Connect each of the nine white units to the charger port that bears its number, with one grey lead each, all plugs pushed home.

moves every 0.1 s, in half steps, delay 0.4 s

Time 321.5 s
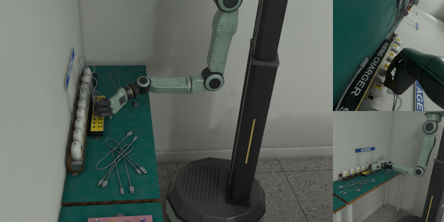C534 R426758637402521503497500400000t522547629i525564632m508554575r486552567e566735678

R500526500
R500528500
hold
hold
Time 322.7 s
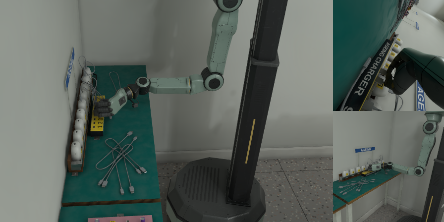C534 R425759638402522503497500400000t522547629i525564631m508553577r486551569e566735678

Rt500498500m499500505
R500500500i500499500
hold
Rm500500501
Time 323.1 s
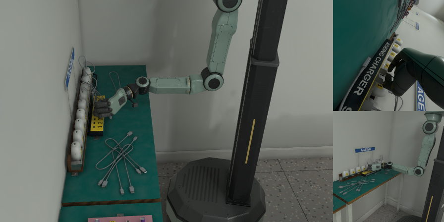C534 R425758638402522503497500400004t522540628i524574630m508552585r486548579e566735678

R500498500
R504488497500500502500
R507474493498498502500
R514456484496496499500
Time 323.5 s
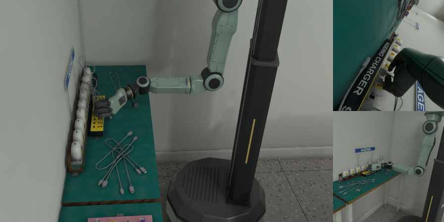C534 R425758638402522503497500400005t522539629i524574630m508552589r486548580e566735678

R519444477493496495500
R524452468488496486500
R527466462484496474500
R526482468485500466500
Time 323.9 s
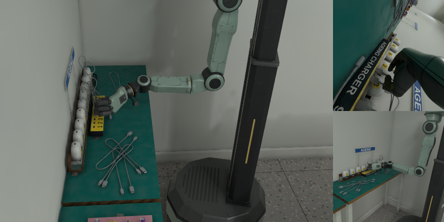C534 R427753636402521501499498400005t522539629i524574630m508552589r486548580e567735678

R525496474485504464500
R521508479484508460500t500504500i500496500
R520514485484512458500i500495500
R519518489486518456500t500504500i500495500
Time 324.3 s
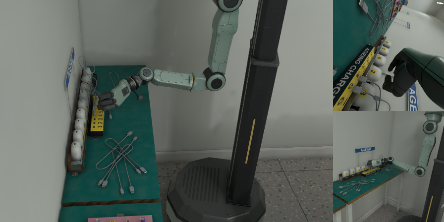C534 R434746628409542496498487401005t522539629i524574630m508552589r486548580e567735678

R518522496486524456500t500503500i500495500
R516520500486528456500t500503500i501495500
R514520502486532457500t500503500i501495500
R511520505486536459500t500504500i500496500
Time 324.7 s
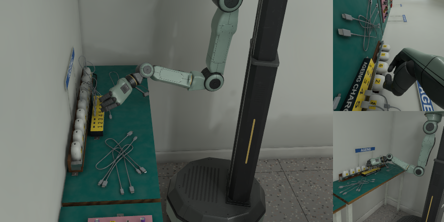C534 R438749625424565499484480403000t522543629i524569631m508552589r486548580e564735677

R509518509487540461500t500504500
R508514511487542465500t500504500
R508512511487544467500t501503498i501495497m500500499r500500499
R506510511488546471500t501501498i501496498m500500496r500500496
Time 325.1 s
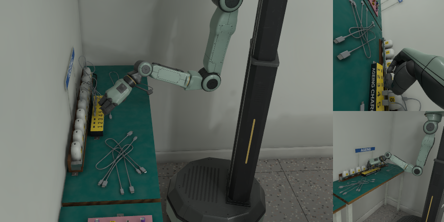C534 R443756626453588507451480415000t522547629i525564631m508552589r486548580e560735675

R502510514488548473500
R500510514489550475500t500502499m500500496r500500496
R500506512491552479500m500500497r500501497
R498504514492552483500
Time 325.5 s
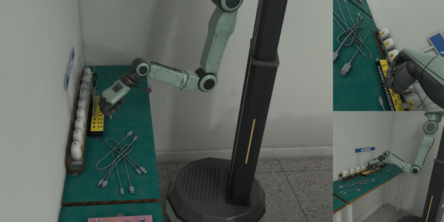C534 R446759629479597509421489440000t522547628i525562631m508552587r486549577e556734673

R496502515490552485500m500500498
R496502515490554487500t500502499i500498499
R494502517493554491500i500499499
R492500517493554493500
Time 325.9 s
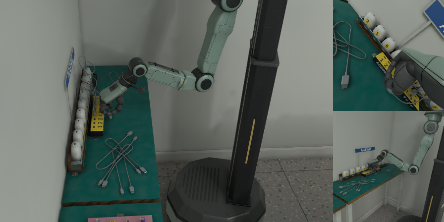C534 R446760632496600507404498471000t522547628i525562631m508552583r486549574e551733671

R492498517493556495500
R492498517494556499500
R492498517494554501500t500501499
R493498519494554503500
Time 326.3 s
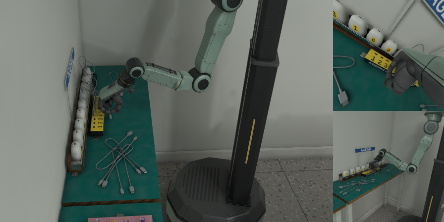C534 R445761635505600499401505513000t522547628i525563631m508552582r486550573e547732668

R491496519497556505500
R491496519497556506500
R493498519497554506500
R493498521499554508500
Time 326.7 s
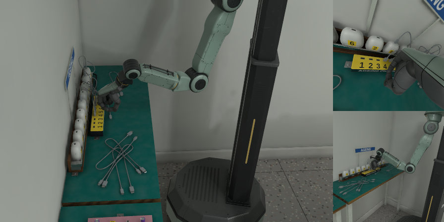C534 R443760640502600491418507557000t522547628i525563630m508552582r486550573e543731666

R493498523499554510500
R493504523502554512500
R495512525503556510500
R497518521503546508500
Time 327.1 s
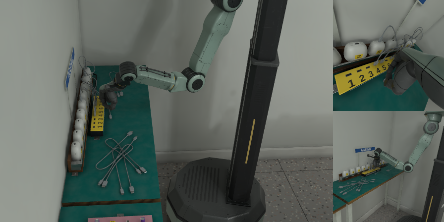C534 R441760644493599490445505583000t522547628i525563630m508552582r486550573e539729663

R500522514504528501500
R501520510502516498500
R501512506502508498500
R500508502502504500500
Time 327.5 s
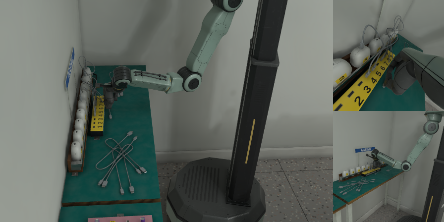C534 R440762649482598496482501598000t522547628i525563630m508552582r486550573e534726660

R500504500500502500500
hold
hold
hold
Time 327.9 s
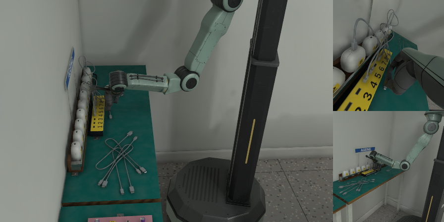C534 R440765651483598499491499600000t522547628i525563630m508552582r486550573e533725659

hold
R502518502t501502499
R502534502500500498500
R502536502
R500532502
R500526500
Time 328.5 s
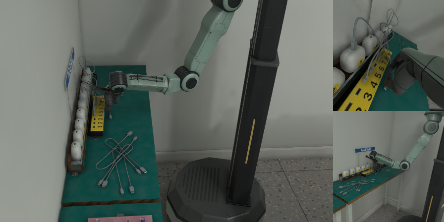C534 R440767651483599499491499600000t522547628i525563630m508552582r486550573e533726659

R500518500
R500508500
R504502499
R516498502
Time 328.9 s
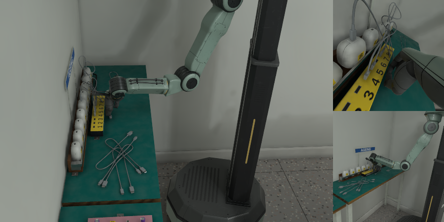C534 R440774651484599499491500600000t522547628i525563630m508552582r486550573e533726660

R531498504
R537500503
R539500503
R539500505
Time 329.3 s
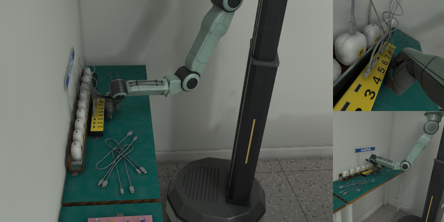C534 R441775651484599499491500600000t522547628i525563630m508552582r486550573e535727660

R537500505
R537500503i500498499
R535500503t501504499i501495498
R520500501t500506498i501494497m500501498r500501498
